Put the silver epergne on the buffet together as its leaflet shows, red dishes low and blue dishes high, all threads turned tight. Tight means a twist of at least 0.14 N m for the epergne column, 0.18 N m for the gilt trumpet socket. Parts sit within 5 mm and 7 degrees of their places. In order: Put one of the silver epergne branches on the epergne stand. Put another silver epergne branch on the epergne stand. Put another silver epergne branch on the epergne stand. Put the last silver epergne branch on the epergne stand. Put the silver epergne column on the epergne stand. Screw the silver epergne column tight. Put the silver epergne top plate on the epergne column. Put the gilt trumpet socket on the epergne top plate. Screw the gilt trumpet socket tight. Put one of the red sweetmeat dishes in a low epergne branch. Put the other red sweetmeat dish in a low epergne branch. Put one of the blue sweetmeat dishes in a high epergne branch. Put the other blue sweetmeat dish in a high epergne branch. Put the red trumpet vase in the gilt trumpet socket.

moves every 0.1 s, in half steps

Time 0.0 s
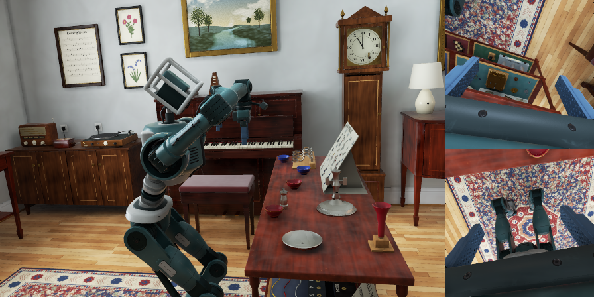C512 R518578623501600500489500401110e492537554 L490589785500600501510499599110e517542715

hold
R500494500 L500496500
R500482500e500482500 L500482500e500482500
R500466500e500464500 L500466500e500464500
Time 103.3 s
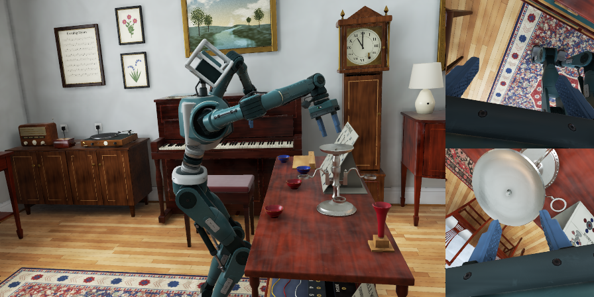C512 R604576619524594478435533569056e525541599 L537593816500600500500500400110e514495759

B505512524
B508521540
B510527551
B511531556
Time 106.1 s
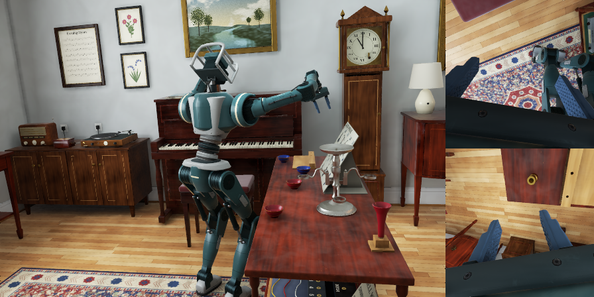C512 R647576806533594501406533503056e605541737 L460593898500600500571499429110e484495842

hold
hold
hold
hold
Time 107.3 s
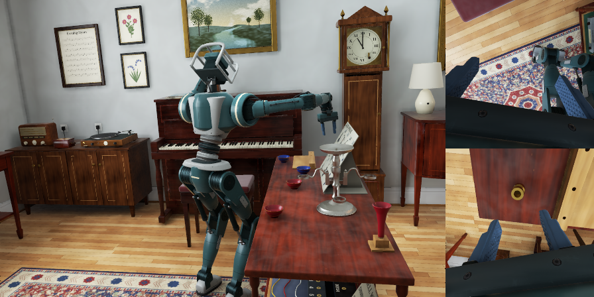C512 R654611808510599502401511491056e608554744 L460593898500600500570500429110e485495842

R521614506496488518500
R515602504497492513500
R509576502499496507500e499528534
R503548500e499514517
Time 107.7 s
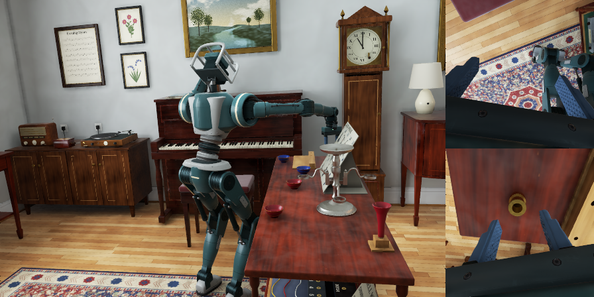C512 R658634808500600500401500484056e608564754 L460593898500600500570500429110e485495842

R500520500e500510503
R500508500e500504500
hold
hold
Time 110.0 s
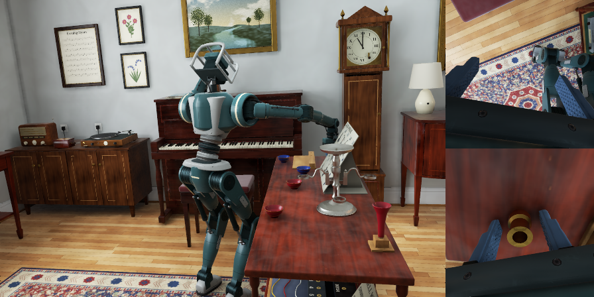C512 R658650806500600500401500484055e607571757 L460593898500600500570500429110e485495842

R500500500500500500460
R500500500500500500460
hold
hold
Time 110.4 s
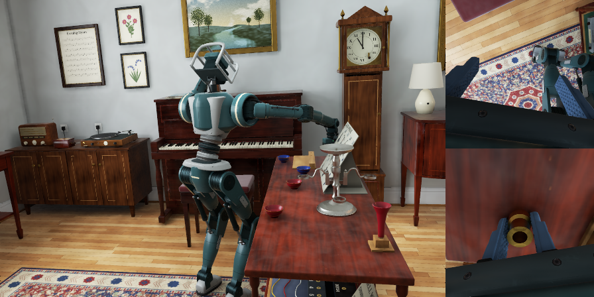C512 R658650806500600500401500484031e607571757 L460593898500600500570500429110e485495842

hold
hold
R501476498500496500500
R501448498500488500500
R500416497500466500500
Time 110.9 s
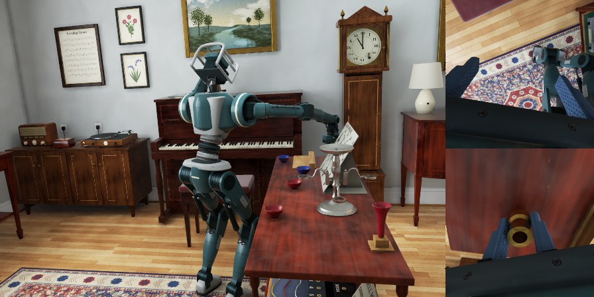C512 R658643806500600500402500478031e607569755 L460593898500600500570500429110e485495842

R499398494500442500500
R499382492500422500500
R499380489500414500500
R500376490500410500500
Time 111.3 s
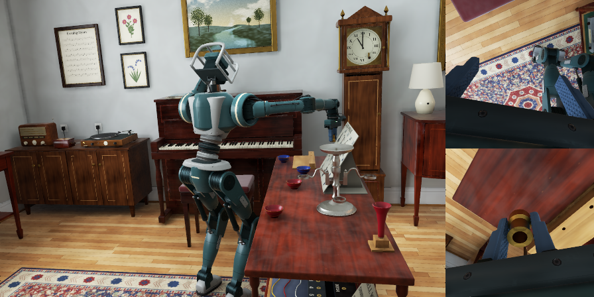C512 R658621805500600500425501434031e608559749 L460593898500600500570500429110e485495842

R500374490500408500500
R500374490498408499500
R500376490498408499500
R499376492500408500500
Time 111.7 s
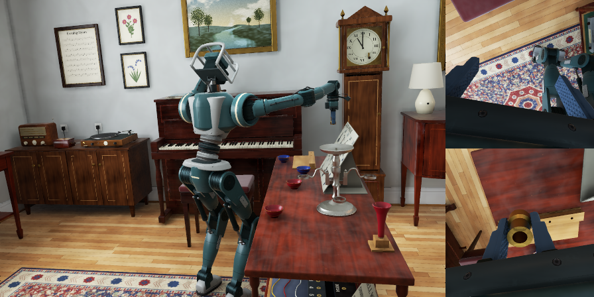C512 R658591802501600500491500400031e607549748 L460593898500600500570500429110e485495842

R499380492499410502500
R501392493500420500500
R501408493498432499500
R499436494498452499500
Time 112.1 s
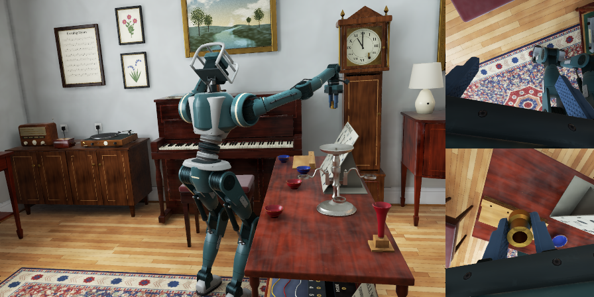C512 R658569800500600500544500410031e605540753 L460593898500600500570500429110e485495842

R500462497500470500500
R500484500500486500500
hold
R502500501
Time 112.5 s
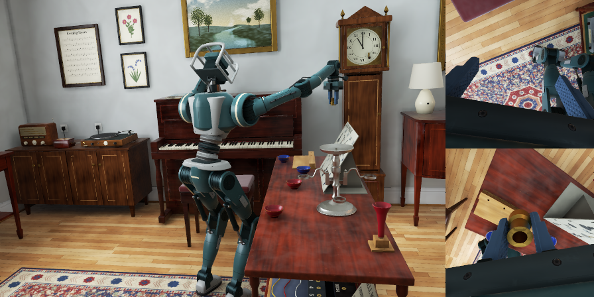C512 R658566800500600500552500415031e604537755 L460593898500600500570500429110e485495842

R503500500500500500500
R500500500
B499499499
B496497491
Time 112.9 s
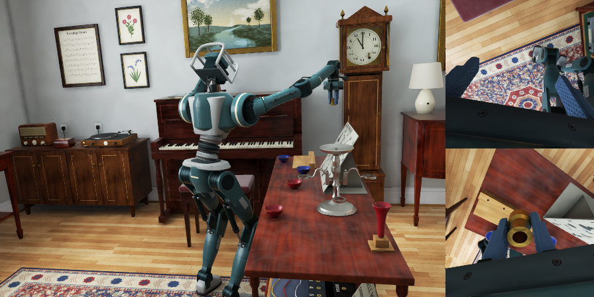C512 R658566800500600500552500415031e604537755 L461593898500600500570499429110e485495841

B490492476
B482485459
B476480446
B472477437
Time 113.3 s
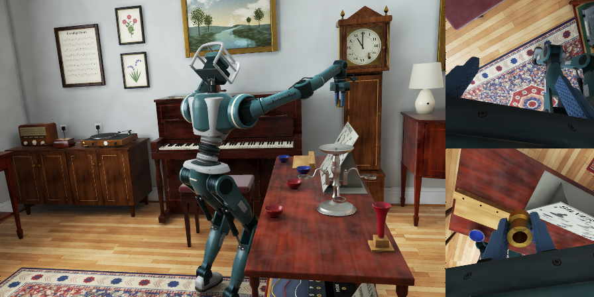C512 R659566766500600500540500409031e600537733 L476593889500600499560500420110e491495832

B469476432
B469477431
B471478435
B476481445
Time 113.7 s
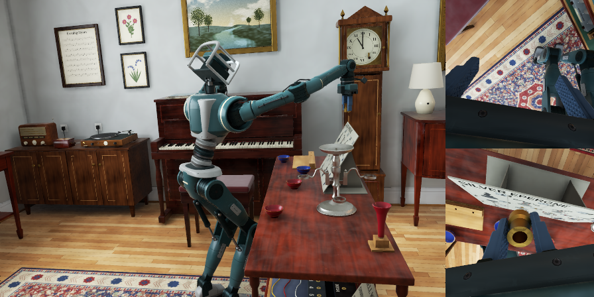C512 R652566720500600500524500403031e587537694 L493593873500600500545500411110e499495812

B482486459
B489491474
B496496489
B498495490
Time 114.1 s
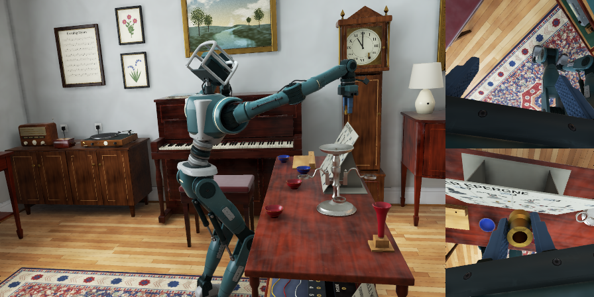C512 R646566698500600500515500401031e578537677 L501593864500600500537500407110e502495803

B495489478
B490481461
B486474448
B483470440
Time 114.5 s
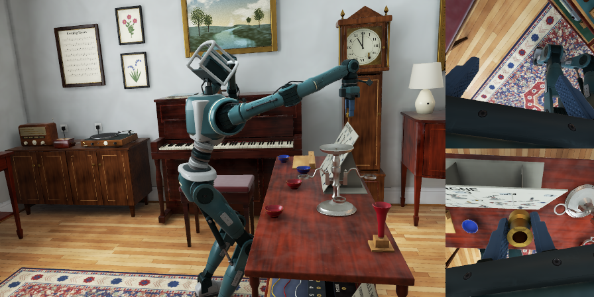C512 R638566667500600500503500400031e571537660 L515593851500600499526499403110e507495793

B482467435
B482468435
B483470438
B485473445
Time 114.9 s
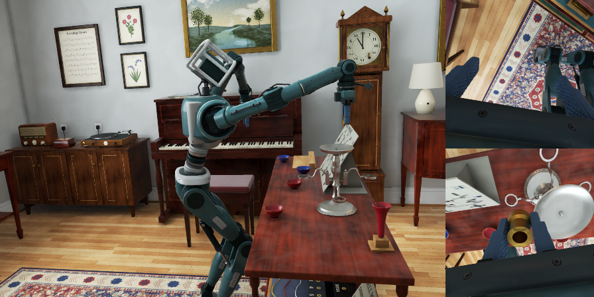C512 R618566622500600500484500401031e550537627 L532593825500600500507500400110e513495770

B488478457
B492485470
B496493485
hold
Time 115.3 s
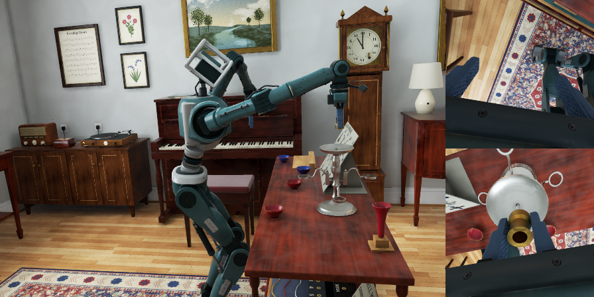C512 R607566605500600500476500403031e538537612 L537593814500600500499500400110e515495757

hold
R500500500
hold
hold
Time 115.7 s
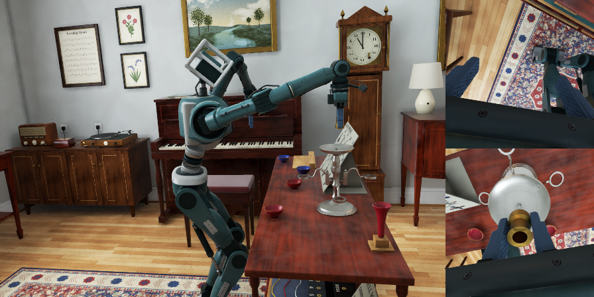C512 R608566606500600500477500403031e538537613 L537593815500600500500500400110e514495758

hold
R502516501
R502536501
R500558503
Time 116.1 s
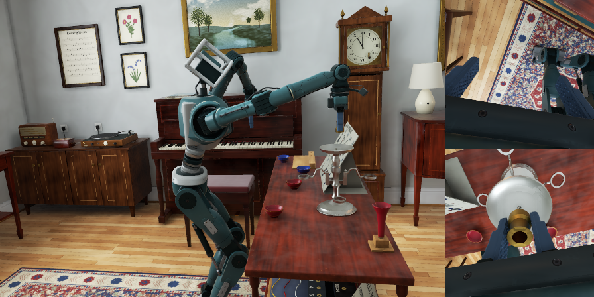C512 R608571606500600500477500403031e537539611 L537593815500600500500500400110e514495758

R500566503
R500556503
R502536501
R502516501
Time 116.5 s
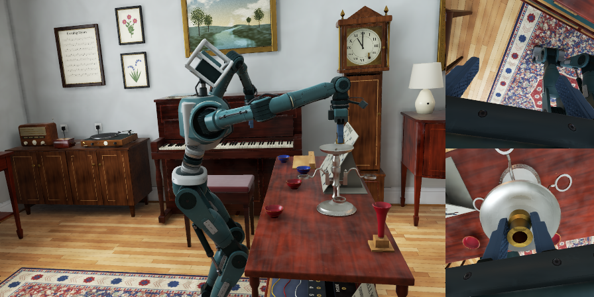C512 R608581606500600500477500403031e536544607 L537593815500600500500500400110e514495758

hold
hold
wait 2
R492506504
R485512506
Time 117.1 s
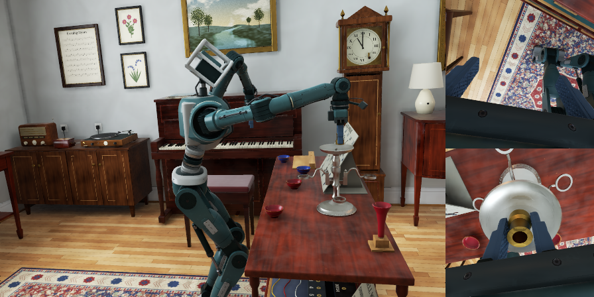C512 R608582607500600500477500403031e535545606 L537593815500600499500499400110e514495758

R482514506
R485512506
R492514504
R497516500
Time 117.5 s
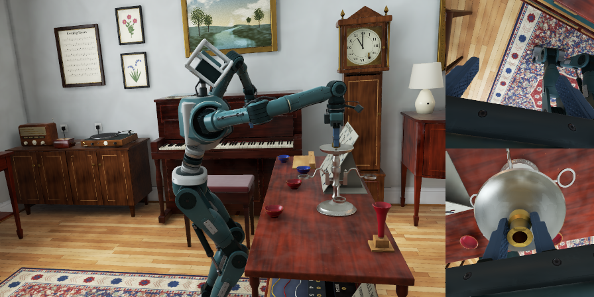C512 R605585608500600500477500403031e532547603 L537593815500600500500500400110e514495758

R500516500
R500514500
R500508500
hold
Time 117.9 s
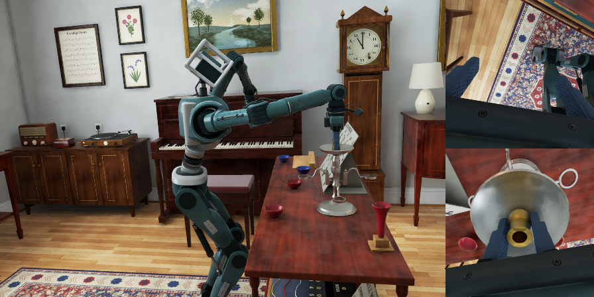C512 R605588608500600500477500403030e532548602 L537593815500600500500500400110e514495758

hold
R500500500500548500500
R500500500500596500500
R500500500500618500500
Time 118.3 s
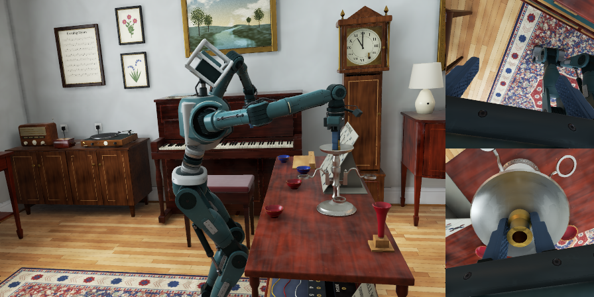C512 R605588608500600500455500411030e532548602 L537593815500600500500500400110e514495758

R498500499500616500500
R498500499500618500500e498496499
R500500500500620500500
R500500500500618500500
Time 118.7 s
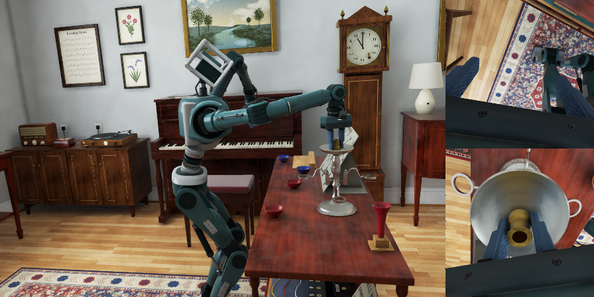C512 R605588608500600500403500476030e532548602 L537593815500600500500500400110e514495758

R500500500502618501500
R500500500502618501500
R498500499500618500500e498494499
R498500499499618502500
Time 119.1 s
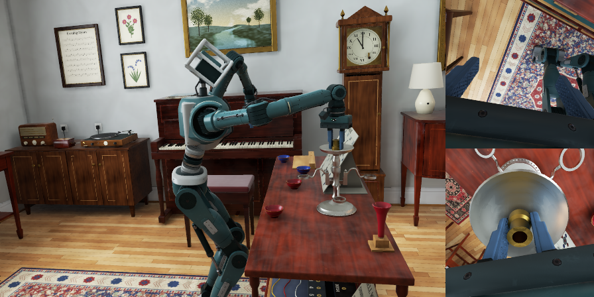C512 R605588608500600500426500568030e531548602 L537593815500600500500500400110e514495758

R500500500500618503500
R500500500500618500500
R500500500500618500500
R500500500502618501500
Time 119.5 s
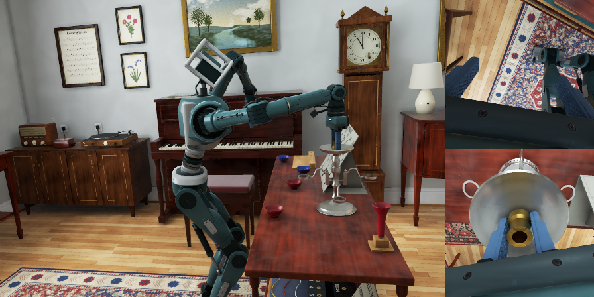C512 R605588608500600500504500600030e531547602 L537593815500600500500500400110e514495758

R500500500500618500500e497492500
R500500500500618500500
R500500500500620500500
R500500500500618500500
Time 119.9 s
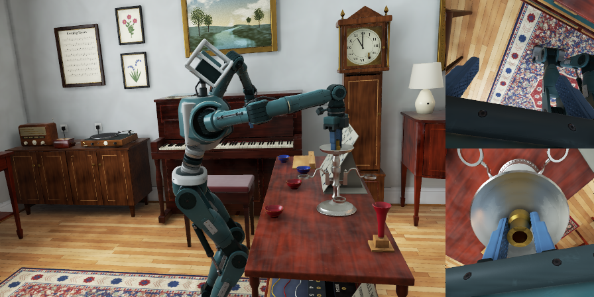C512 R605588608500600500579500562030e531546602 L537593815500600499500499400110e514495758

R498500499500618500500
R498500499500618500500
R500500500500620500500
R500500500502620501500
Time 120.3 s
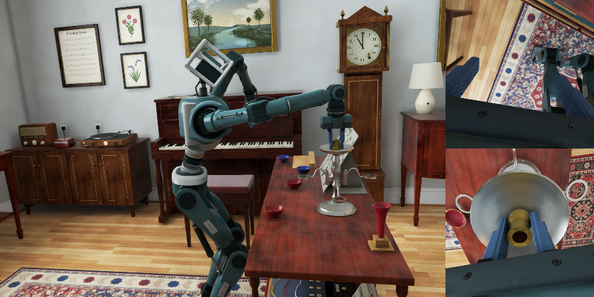C512 R605588608500600499598500479030e531547602 L537593815500600500500500400110e514495758

R500500500500618500500e499492502
R498500499500620500500
R498500499500610500500
R498500499500572500500
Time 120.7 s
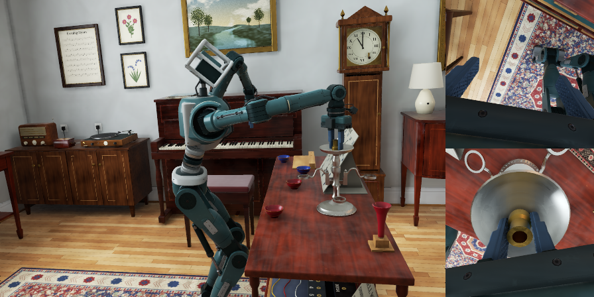C512 R605588608500600500557500418030e531546602 L537593815500600499500499400110e514495758

hold
hold
hold
R500500500500500500511
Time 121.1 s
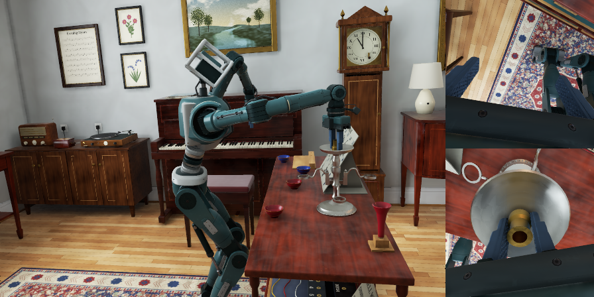C512 R605588608500600500539499408030e531546602 L537593815500600500500500400110e514495758

hold
hold
hold
R500500500500474500500
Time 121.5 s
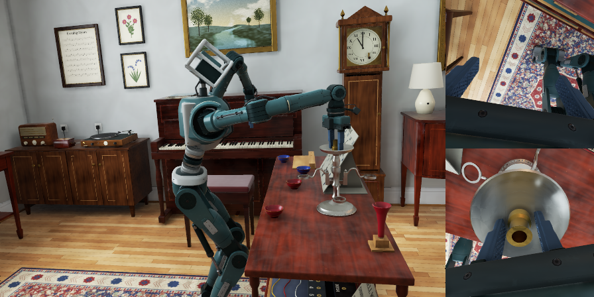C512 R605588608500600500539499408041e531546602 L537593815500600500500500400110e514495758

R500500500500430500500
R500500500500396500500
R500500500500384500500
R500500500500384500500
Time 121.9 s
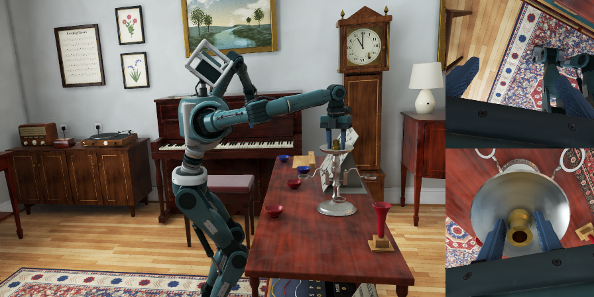C512 R605588608500600500587500450041e531546602 L537593815500600500500500400110e514495758

R500500500500384500500
R500500500500382500500e502496501
R500500500500384500500
R500500500498384499500
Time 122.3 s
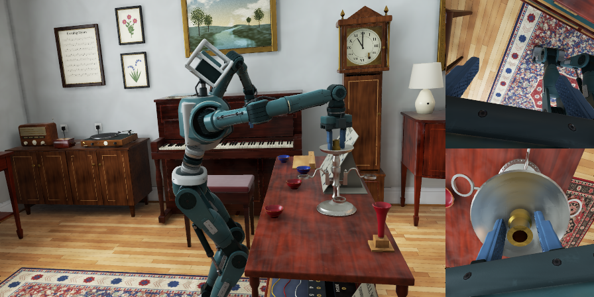C512 R605588608500600500594500533041e531546603 L537593815500600500500500400110e514495758

R500500500500382500500
R500500500500384500500
R500500500501384498500
R500500500500384500500
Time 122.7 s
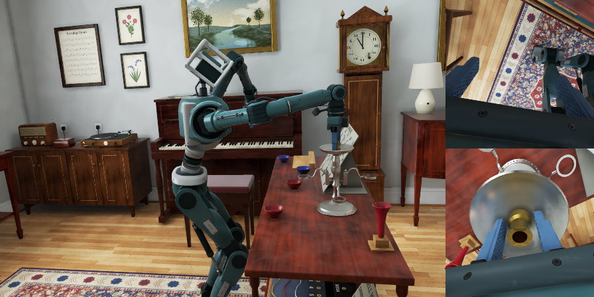C512 R605588608500600500537500593041e531547602 L537593815500600499500499400110e514495758

R500500500500384500500
R500500500500382500500e500496500
R500500500500382500500
R500500500500384500500
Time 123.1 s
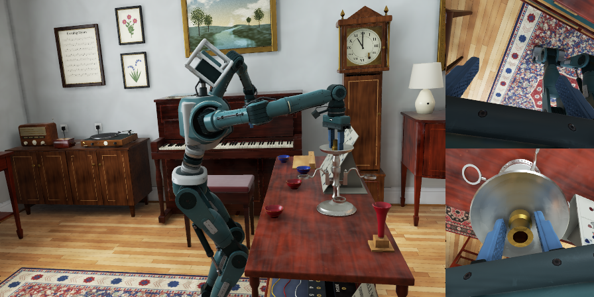C512 R605588608500600500454500589041e532547602 L537593815500600500500500400110e515495758

R500502500500382500500
R500500500500382500500
R500500500500384500500
R500500500500384500500
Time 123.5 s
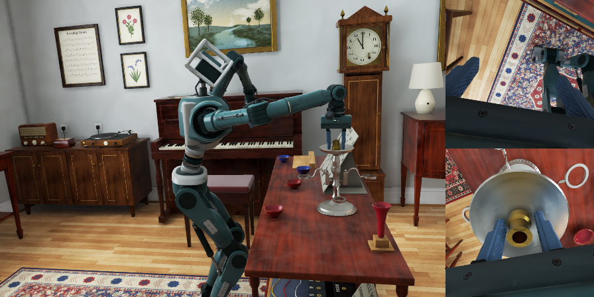C512 R605588608500600499406500534041e532548602 L537593815500600500500500400110e515495758

R500500500500384500500
R500500500500408500460e497494500
R500500500500452500500
hold
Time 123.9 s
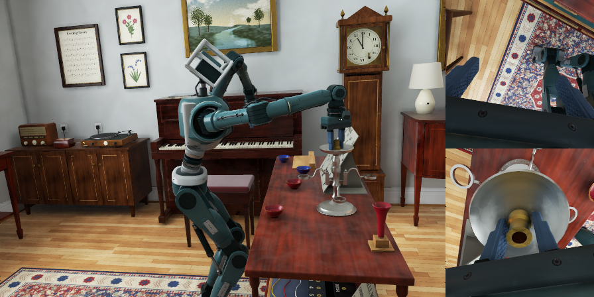C512 R605588608500600499408500462031e532547602 L537593815500600499500499400110e514495758

hold
hold
hold
R500500500502526501500
